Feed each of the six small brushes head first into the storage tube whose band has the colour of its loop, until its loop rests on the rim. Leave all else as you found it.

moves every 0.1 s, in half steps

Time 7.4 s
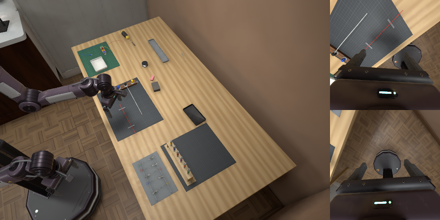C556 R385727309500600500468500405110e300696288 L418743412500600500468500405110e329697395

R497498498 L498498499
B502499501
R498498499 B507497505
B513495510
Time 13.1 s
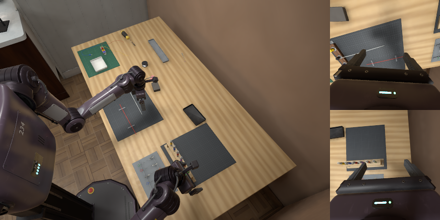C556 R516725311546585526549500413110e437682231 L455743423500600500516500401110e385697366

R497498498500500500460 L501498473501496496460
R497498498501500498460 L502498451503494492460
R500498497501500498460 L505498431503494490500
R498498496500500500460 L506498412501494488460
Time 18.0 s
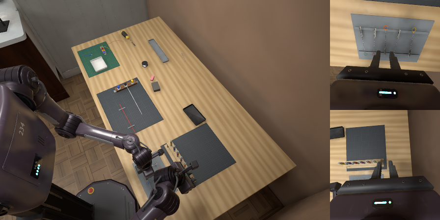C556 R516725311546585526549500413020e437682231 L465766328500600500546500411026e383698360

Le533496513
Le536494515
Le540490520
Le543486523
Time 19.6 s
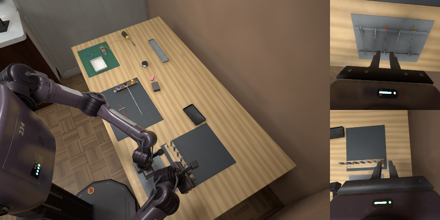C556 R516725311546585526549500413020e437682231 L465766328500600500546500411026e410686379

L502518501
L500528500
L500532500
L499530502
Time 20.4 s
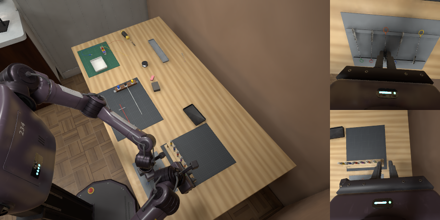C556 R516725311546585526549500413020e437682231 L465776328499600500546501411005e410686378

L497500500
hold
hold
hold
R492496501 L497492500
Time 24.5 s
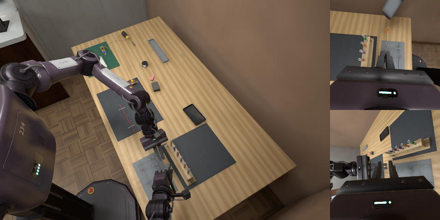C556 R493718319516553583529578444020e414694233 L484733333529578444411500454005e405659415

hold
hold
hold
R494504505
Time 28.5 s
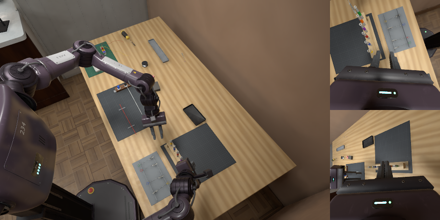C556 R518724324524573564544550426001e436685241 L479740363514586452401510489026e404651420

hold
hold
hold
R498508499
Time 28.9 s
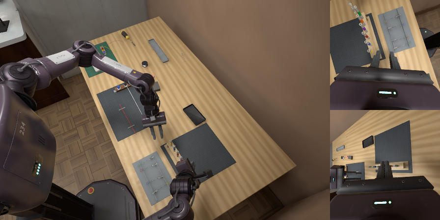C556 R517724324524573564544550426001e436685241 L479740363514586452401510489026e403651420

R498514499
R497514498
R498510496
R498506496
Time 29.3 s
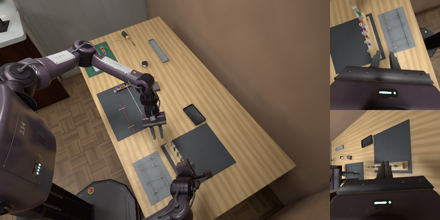C556 R518728324524573564544550426001e436685241 L479740363514586452401510489026e403651420

R498502496498500499500
R495496504488500493500
R489492512475500486500
R486490519470500483500
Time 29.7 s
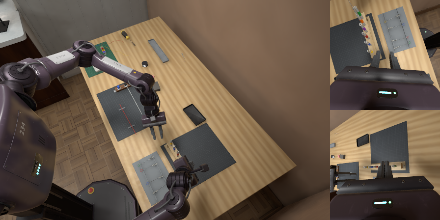C556 R516727326529579554547537420001e436685241 L479740363514586452401510489026e403651420

R484492521470500483500
R484494521470500483500
R484496521470500483500
R484500521470500483500
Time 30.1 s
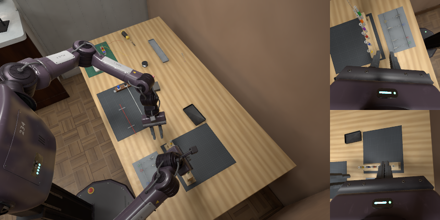C556 R513726332540584535550512414001e437684244 L479740363514586452401510489026e404652420

R484500521475500483500
R489498512486500489500
R493498502495500496500
hold
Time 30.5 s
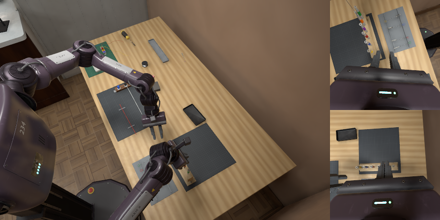C556 R512727334546585527551500414001e439682245 L479740363514586452401510489026e404651420

hold
R500506497
R498518499
R498532499
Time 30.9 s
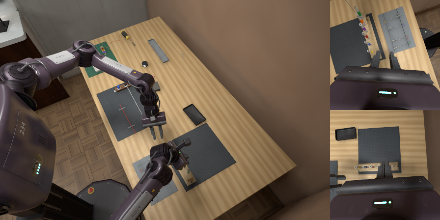C556 R512729334546585527551500414001e439682245 L479740363514586452401510489026e404651420

R497546498
R497554498
R498554496
R498544496
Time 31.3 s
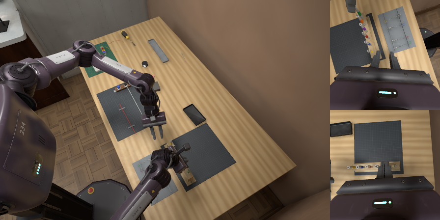C556 R512741334546585527551500414001e439682245 L479740363514586452401510489026e404651420

R498536496500500500519
R498522499
R498512499
R497504498
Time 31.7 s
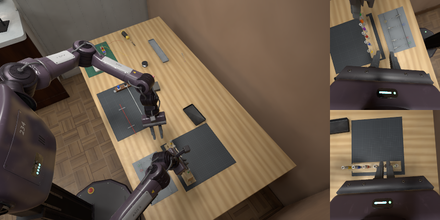C556 R512746334546585527551500414007e439683245 L479740363514586452401510489026e404651420

hold
hold
R498498499
hold
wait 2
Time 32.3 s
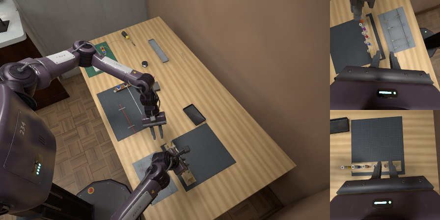C556 R512746334546585527551500414020e439683245 L479740363514586452401510489026e404651420

R497484498 L498498499504508498500
R500468497 L498498499507516498500
R505446494e510492497 L497498498512522497500
R510428487 L497500498515528496500e535488487
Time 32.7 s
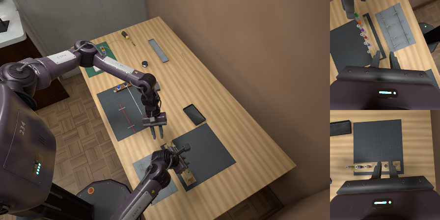C556 R512740334546585527551500414020e439682244 L479740364510589455401512500026e406651419

R519432482 L500498497516532495500
R525450477 L497498498516532495500
R528468476 L495504494515532496500
R524484478 L490510493515532496500
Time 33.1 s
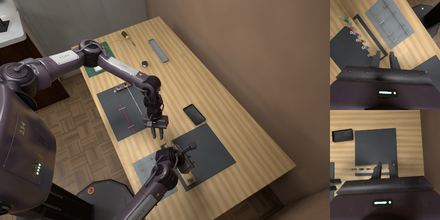C556 R517728330546585527551500414020e441681244 L479740363504593464404514526026e413648416

R518494483 L485520486516532495500
R510496490 L482530481516530495500
L475538476516530495500
R498498496 L472544474516532495500
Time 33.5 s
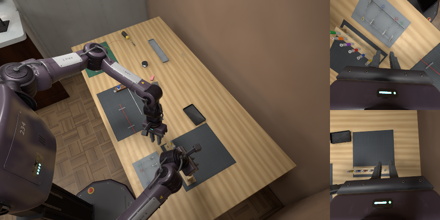C556 R520728328546585527551500414020e442680244 L475747360500597475414512550026e417650413

L471546473516532495500
L472546474516530495500
L472546474516530495500
L472546474516532495500
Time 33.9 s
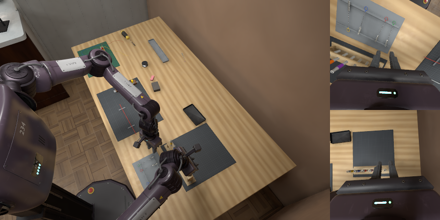C556 R520728328546585527551500414020e442680244 L469758354499599488429508570026e421654407

L475540476515530496500
L477534480515528496500
L484524485512520497500
L489514492507512498500
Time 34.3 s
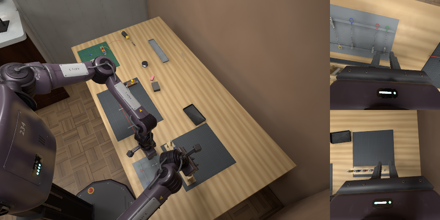C556 R520728328546585527551500414020e442680244 L465766350500600499445501584026e425657401

L495504496504506498500
L497500498
hold
hold
hold
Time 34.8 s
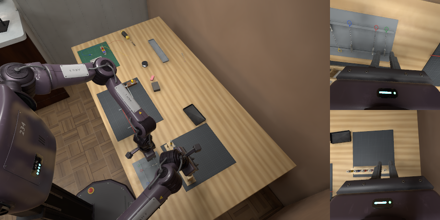C556 R520728328546585527551500414020e442680244 L464767350500600500447500585026e425658400

L498506499
L499516502
L499526502499500502500
L499532502
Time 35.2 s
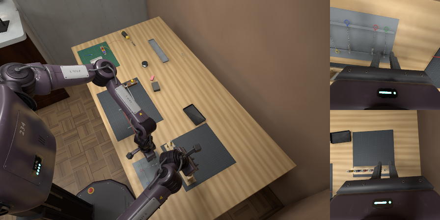C556 R520728328546585527551500414020e442680244 L464769350500600500447500585026e425659398

L499530502
L500524500501500498480
L498516499
L497508500
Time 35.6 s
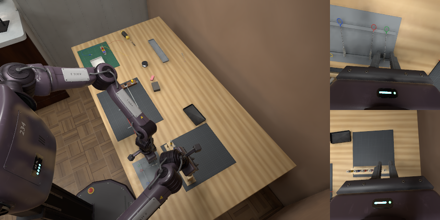C556 R520728328546585527551500414020e442680244 L465776350500600500447500585026e425662396

hold
hold
hold
hold
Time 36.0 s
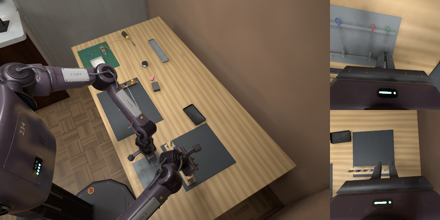C556 R520728328546585527551500414020e442680244 L465776350500600500447500585005e425662396

hold
hold
R495498496504502501500 L498492499
R492496494510504503500 L498482499497498500500
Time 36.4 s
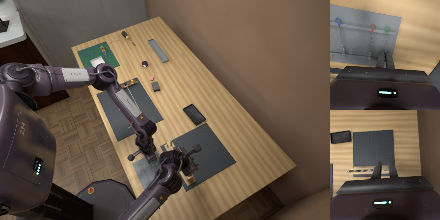C556 R520728327545585528550501414020e441680243 L465776350500600500447500585005e425662396

R487494490515506504500 L501464496496494502500e504482511
R484492488518508506500 L505450494492488504500e505476514
R479492484520510507500 L511442488488480506500
R478490483522510507500 L516440485484474508500
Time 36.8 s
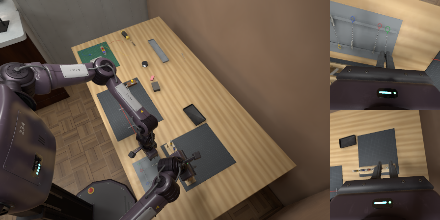C556 R517726325544583536545515412020e436684239 L466766349498600494439504579005e425657400

R475490483522508507500 L521446478483472510500
R476490482520508507500 L524454478483470510500
R476490485520510507500 L525460477484470508500
R476492485520510507500 L525466477484472508500
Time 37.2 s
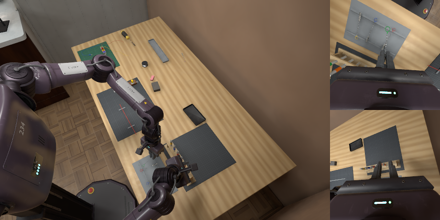C556 R512724322542578546537531412020e429688235 L472756344494598480423508563005e425656402

R475492483521508506500 L525470474481472508500
R476490482521508506500 L527468475481470508500
R475490483520508507500 L525468477484470508500
R476490485520508507500 L524470478484472508500
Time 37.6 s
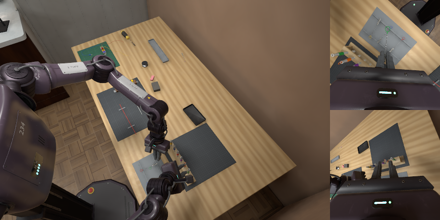C556 R508723319542573554530544416020e421691230 L477750340494594467411510545005e425656402

R476492485522510507500 L524470475482472507500
R476492485522510507500 L525468477482472507500
R475490483520508507500 L525468477481472508500
R475490483520508507500 L525468477481470508500
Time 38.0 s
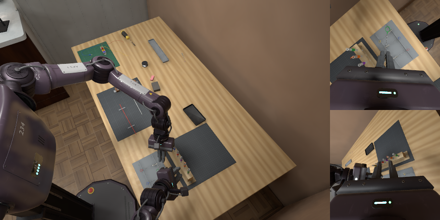C556 R503721315542566562522559422020e412693227 L483743335497589454403509524005e424657401

R476492485521510506500 L524470475484470508500
R476490485521510506500 L524470478484472508500
R478490486520508507500 L523472480482474507500
R482494487518508506500e476502489 L519476482484474508500
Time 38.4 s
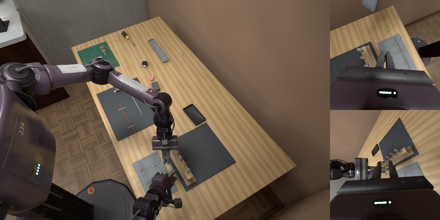C556 R497719312543557569512573432020e403695224 L490736329504581441400503498005e423659402

R486496492515506504500 L512484487488480506500
R492496494509504502500 L507488490493488502500
L501494496497494500500
R497498500502500501500
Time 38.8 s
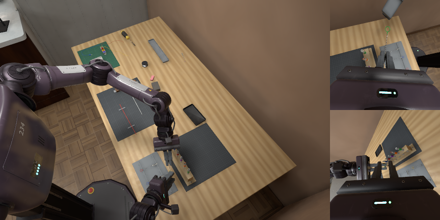C556 R496718310545553572508578438020e399695223 L492733327508578437401500488005e421661402

hold
hold
hold
R496504505
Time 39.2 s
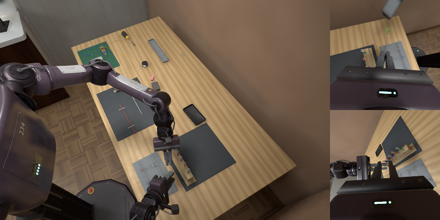C556 R496718311544553572508578438020e399695223 L492734327508577437401500487005e421661402

R496510512
R496514519
R494514521498500499480
R495510516
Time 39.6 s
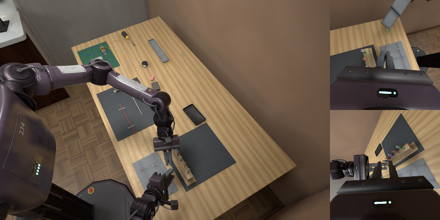C556 R495722315544553572508578437020e399696225 L492734327508578437401500487005e421661402

R496504509
R498500503
R497500500
L498498499
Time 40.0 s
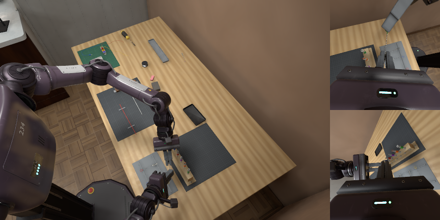C556 R495722316544553572508578437001e399696226 L492734327508578437401500487005e421661402

hold
hold
L498496499500500500521
hold
hold
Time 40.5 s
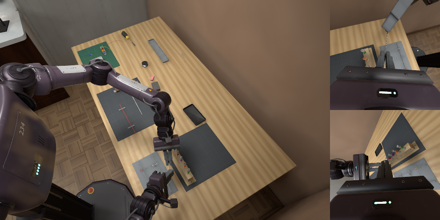C556 R495722316545553572508578438001e399696226 L492734327508578437401500487005e421661402

hold
hold
hold
hold
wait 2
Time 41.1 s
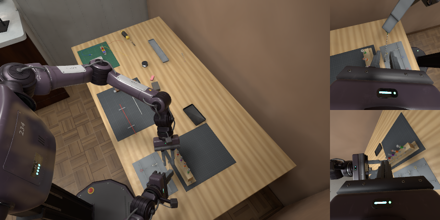C556 R495722316544553572508578437001e399696226 L492733327508578437401500487026e421661402

hold
R498498499 L496498505
L494494511
R503498500497496500500 L491492531501504498500
R510500500492490497500 L487492558505510496500
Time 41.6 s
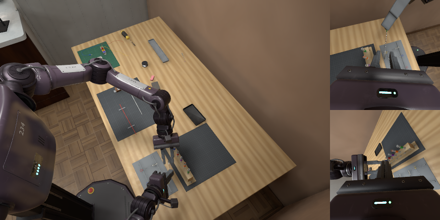C556 R495722316543554572509577437001e400696226 L491733331507578438401500489026e420660404

R526502502486484495500 L484498574509518494500
R543504503480478493500 L482508577513528492500
R560504503478474493500 L484516571517532490500
R572504502476472492500 L485520559517532490500
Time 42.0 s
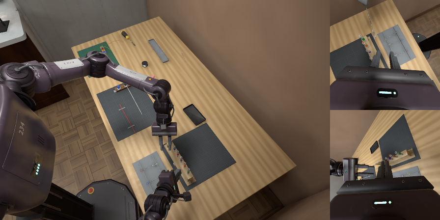C556 R503723316537560571521569431001e417692228 L488734345502582443400505505026e420654408

R570504500476472492500 L487518548517532490500
R563502500476474492500 L487514540517532490500e522476494
R546500499480480493500 L489510527513526492500
R528500499486486495500 L492506517509518494500
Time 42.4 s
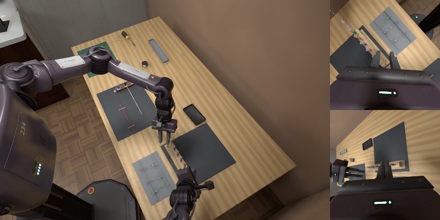C556 R519724317526571565541553426001e436683233 L486738356495589455406511531026e422650408

R513500500 L492502507507510498500
R503496500497498500500
L497498498
hold
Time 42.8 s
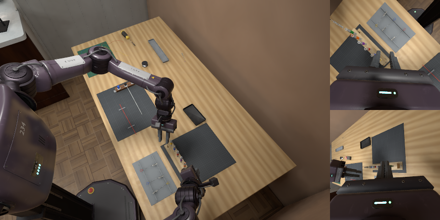C556 R521724317524573563544550425001e440681235 L486738357494590458407511536026e423650408

hold
R498500499
hold
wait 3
R497506498
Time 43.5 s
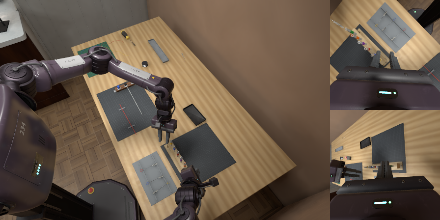C556 R522725317524574563543550425001e440681235 L486739357494590458407511535026e423650408

R497514498501500498500
R497514498
R497508498
R500504497
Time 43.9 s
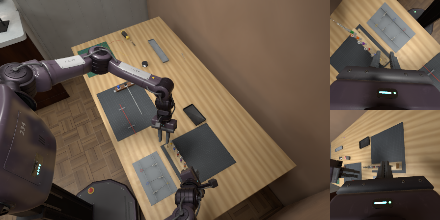C556 R521727317525573564544550425001e439681235 L486739357494590458407511535026e423650408

R500502497497500498500
R495496504486500492500
R489492512476500485500
R486490519470500483500
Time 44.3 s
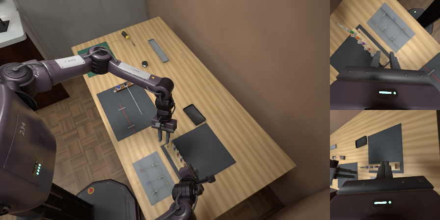C556 R521727318529577557547540421001e439682235 L486739357494590458407511535026e423650408

R484492521470500483500
R484494521470500483500
R484496521470500483500
R483498522470500483500 L498498499
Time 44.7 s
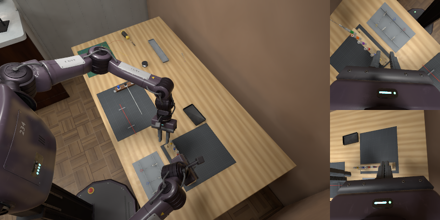C556 R518726323538583540550518415001e440681238 L486739358494590458407511535026e423650408

R484500521475500483500
R489498512486500489500
hold
R498498499
